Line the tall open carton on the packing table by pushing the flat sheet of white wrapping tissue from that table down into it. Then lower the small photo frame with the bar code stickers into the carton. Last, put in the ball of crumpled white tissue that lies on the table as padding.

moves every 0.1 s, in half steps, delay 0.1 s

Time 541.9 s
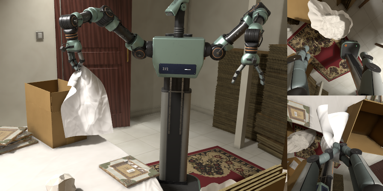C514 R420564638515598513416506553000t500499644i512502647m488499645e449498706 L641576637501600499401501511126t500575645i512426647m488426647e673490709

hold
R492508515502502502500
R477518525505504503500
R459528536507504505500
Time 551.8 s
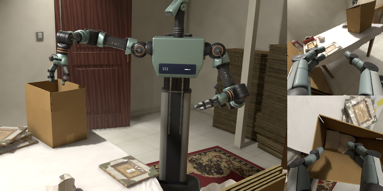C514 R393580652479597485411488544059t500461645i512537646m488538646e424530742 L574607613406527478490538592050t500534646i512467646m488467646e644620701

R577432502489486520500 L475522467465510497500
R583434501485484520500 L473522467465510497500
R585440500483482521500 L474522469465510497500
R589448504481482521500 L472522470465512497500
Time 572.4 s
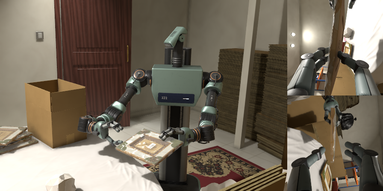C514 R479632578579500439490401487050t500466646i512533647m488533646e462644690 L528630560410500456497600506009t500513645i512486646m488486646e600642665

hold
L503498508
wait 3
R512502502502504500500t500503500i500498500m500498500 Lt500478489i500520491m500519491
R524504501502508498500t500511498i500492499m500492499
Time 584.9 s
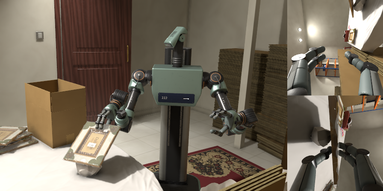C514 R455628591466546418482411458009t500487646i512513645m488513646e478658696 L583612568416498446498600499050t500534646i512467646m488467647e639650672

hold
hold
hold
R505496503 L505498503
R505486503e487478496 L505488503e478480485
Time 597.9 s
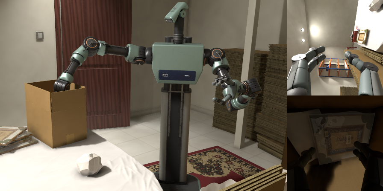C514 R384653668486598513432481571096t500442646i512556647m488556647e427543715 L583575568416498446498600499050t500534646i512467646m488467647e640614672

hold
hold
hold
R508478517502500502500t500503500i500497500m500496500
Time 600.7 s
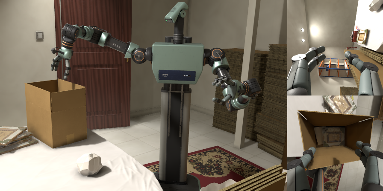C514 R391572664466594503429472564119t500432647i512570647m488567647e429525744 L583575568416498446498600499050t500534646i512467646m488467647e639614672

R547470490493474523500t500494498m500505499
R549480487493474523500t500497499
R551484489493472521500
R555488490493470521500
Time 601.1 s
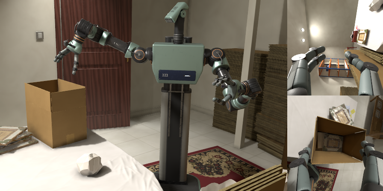C514 R402564659449585488422461549126t500425646i512574647m488574646e429525748 L583575568416498446498600499050t500534646i512467646m488467647e639614672

R559492490495470521500
R561502490495470519500
R567514489496468515500
R571532486497468508500
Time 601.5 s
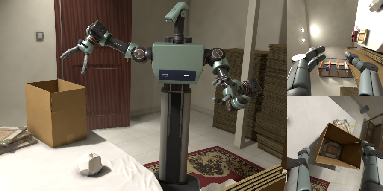C514 R416563654442577471419451532126t500425646i512574647m488574646e428529749 L583575568416498446498600499050t500534646i512467646m488467647e639614672

R573548486498470500500
R575562488499472490500
R569570488500476482500
R565574487499480476500
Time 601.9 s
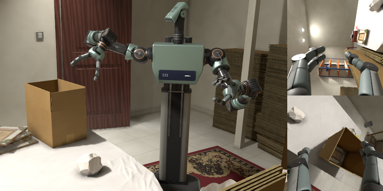C514 R432576650454579459412456514126t500425646i512574647m488574646e424541745 L583575568416498446498600499050t500534646i512467646m488467647e639614672

R561576488500486472500
R557572488500490470500
R555568488499492466500e496580474
R550566485499494466500
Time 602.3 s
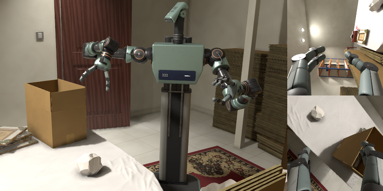C514 R445591645476587456403477506126t500425646i512574647m488574646e422558740 L583575568416498446498600499050t500534646i512467646m488467647e639614672

R548566481499496466500e510626466
R541562474497500466500
R536564465495502466500
R528566452492502469500
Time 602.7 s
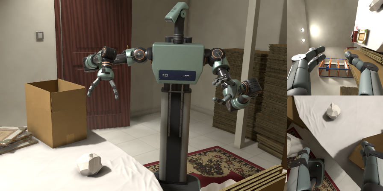C514 R455606638501589455400504506126t500425646i512574647m488574646e426582734 L583575568416498446498600499050t500534646i512467646m488467647e639614672

R516566439486500474500
R504566427483500480500
R491560420481500491500
R482556416480496499500
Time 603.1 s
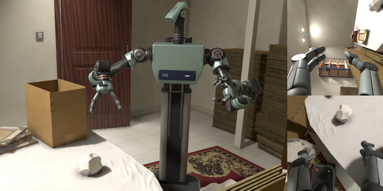C514 R456618623514583447402519504126t500425646i512574647m488574646e438604727 L583575568416498446498600499050t500534646i512467646m488467647e639614672

R476550416479494507500
R474550413478494513500
R472548411478496517500
R472544415482496517500
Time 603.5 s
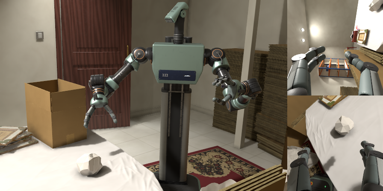C514 R450632601512574434401513497126t500425646i512574647m488574646e452616716 L583575568416498446498600499050t500534646i512467646m488467647e639614672

R475542419486494516500
R479534432488496516500
R486524454492498513500
R490512473493500509500
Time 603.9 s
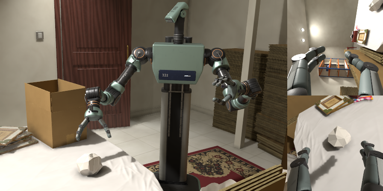C514 R446640587508570429400504493126t500425646i512574647m488574646e461618705 L583575568416498446498600499050t500534646i512467646m488467647e639614672

hold
hold
hold
R502498502500500500500
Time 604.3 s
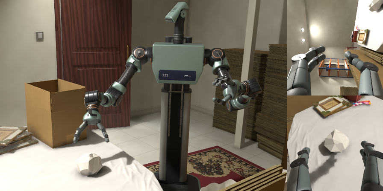C514 R445640584506569428400501493126t500425646i512574647m488574646e461618705 L583575568416498446498600499050t500534646i512467646m488467647e639614672

hold
hold
hold
hold
R499498504
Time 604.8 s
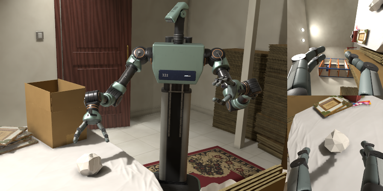C514 R445640584506569428400501492126t500425646i512574647m488574646e461617704 L583575568416498446498600499050t500534646i512467646m488467647e639614672

hold
hold
hold
R502508498
R499518492
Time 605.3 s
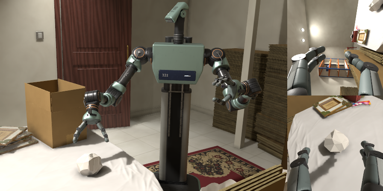C514 R444640584506569428400501492126t500425646i512574647m488574646e461617704 L583575568416498446498600499050t500534646i512467646m488467647e639614672

R498530486
R499540480
R501542476
R502542471
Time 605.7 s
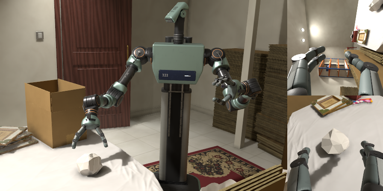C514 R444648579507569428400501492126t500425646i512574647m488574646e465616699 L583575568416498446498600499050t500534646i512467646m488467647e639614672

R504540467
R506536467t500504500i500496500m500495500
R508530473t500512500i500488500m500487500
R509524479i500488500
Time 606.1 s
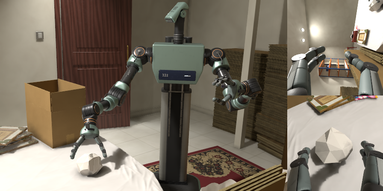C514 R444658570507569428400502492122t500429646i512569647m488568647e469612690 L583575568416498446498600499050t500534646i512467646m488467647e639614672

R507512491t500510500i500489500m500489500
R506504499t500507500i500489500m500489500
Rt500496500i500489500m500501500
Rt500499501i500500501m500498501
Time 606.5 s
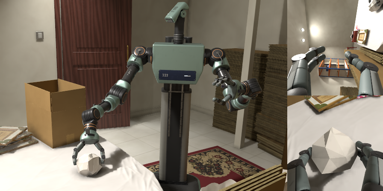C514 R444660568506569428400501492106t500436645i512558647m488560646e470610687 L583575568416498446498600499050t500534646i512467646m488467647e639614672

Rt500506502i500500501m500496501
R505498507t500514503i500498501m500491501
Rt500511502i500495500
Rt500512501i500491500m500489500
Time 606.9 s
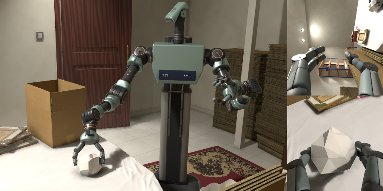C514 R444660568507569428400501492104t500436647i512558647m488558647e470610687 L583575568416498446498600499050t500534646i512467646m488467647e639614672

Rt500512501i500491500m500489501
Rt500512501i500491501m500489501
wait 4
Rt500512501i500491500m500489500
hold
hold
hold
R505482509t500512501
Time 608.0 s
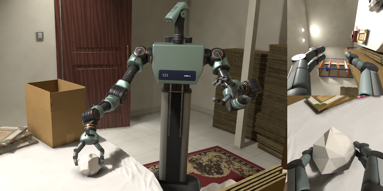C514 R444660568506569428400501492096t500440646i512553647m488553647e470610687 L583575568416498446498600499050t500534646i512467646m488467647e639614672

R504464514
R502442518
R501430522t500512500i500490500m500489500
R504420530502500498500t500513500m500488500
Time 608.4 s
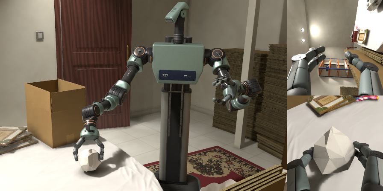C514 R444652570506569428400501493094t500442646i512553647m488553647e468612691 L583575568416498446498600499050t500534646i512467646m488467647e639614672

R508416541504498497500
R514422555505498495500
R516426572509498495500
R519434582511496494500
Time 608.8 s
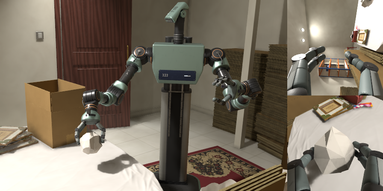C514 R446634580508571430400504492091t500443646i512551647m488551646e461614698 L583575568416498446498600499050t500534646i512467646m488467647e639614672

R522438588513496492500
R520444590513496492500
R519444592515496494500
R519442594516498496500
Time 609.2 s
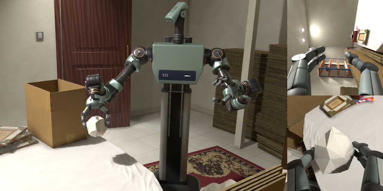C514 R451619601514578439401510490089t500444646i512550647m488550646e450611709 L583575568416498446498600499050t500534646i512467646m488467647e639614672

R517444593516498498500t500513500i500489500m500488500
R515442593516496502500
R511438591517496506500
R504436590516496512500
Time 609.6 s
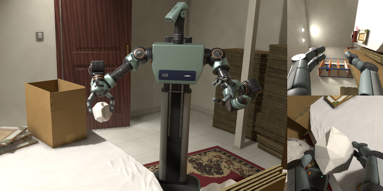C514 R454607621513585449401509489086t500445645i512549647m488548647e437600719 L583575568416498446498600499050t500534646i512467646m488467647e639614672

R496434589513496518500
R485432585509498525500
R476432578508500531500
R469434567507500533500
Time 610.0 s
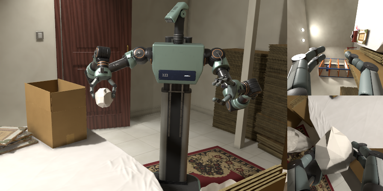C514 R451595637500589455401494488085t500446645i512548647m488547647e426580729 L583575568416498446498600499050t500534646i512467646m488467647e639614672

R466440559504502532500
R463444552502504532500
R462446546500504530500e490406548
R457442542500506530500t500512501m500492500e495396553
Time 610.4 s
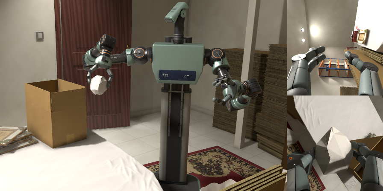C514 R443582648477588458405471489084t500446645i512547647m488547647e422560738 L583575568416498446498600499050t500534646i512467646m488467647e639614672

R453436543500510530500e502444528
R447434540498514527500e505452522
R440434534499518524500e513420539
R436434531498524516500e522412539
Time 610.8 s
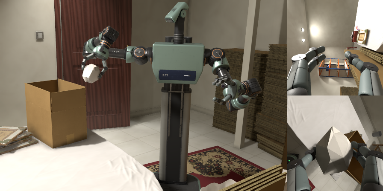C514 R431567655455580461413451498083t500447646i512547647m488547647e423543747 L583575568416498446498600499050t500534646i512467646m488467647e639614672

R434438531497528508500e522426527
R426446532498530500500
R419456529501530492500
R419470529502530484500
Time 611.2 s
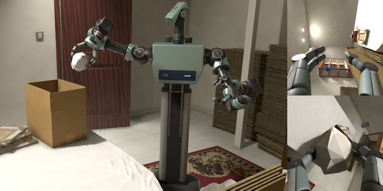C514 R412553661445579473416449518082t500447646i512547647m488547647e427531753 L583575568416498446498600499050t500534646i512467646m488467647e639614672

R426484532503528479500
R436502533505524475500
R440512532504522473500
R444520532504520471500
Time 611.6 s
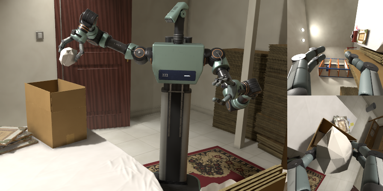C514 R398551666455588484413462532082t500448646i512547647m488546647e428530752 L583575568416498446498600499050t500534646i512467646m488467647e639614672

R448528531504520471500
R452534533504520471500
R456540532506520471500t500513499i500489499m500489499
R460552530506520473500
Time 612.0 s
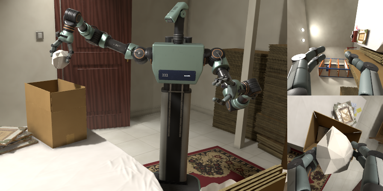C514 R386557672475597493413481544082t500448646i512547647m488546647e427529748 L583575568416498446498600499050t500534646i512467646m488467647e639614672

R467560527507516477500
R479560523508510483500
R491550519507506489500
R502534516
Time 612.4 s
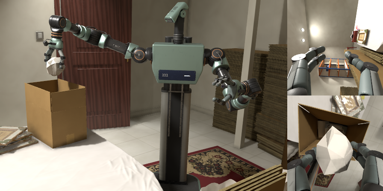C514 R378570675491600501416492553080t500448645i512545646m488545646e426531744 L583575568416498446498600499050t500534646i512467646m488467647e639614672

R508516515502502498500
hold
hold
hold
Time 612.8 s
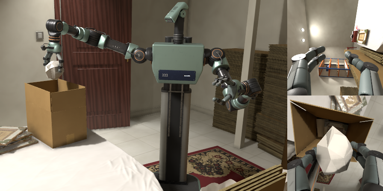C514 R377571675492600501416493554079t500448645i512545646m488545646e426531743 L583575568416498446498600499050t500534646i512467646m488467647e640614672

hold
hold
R514506512
hold
hold
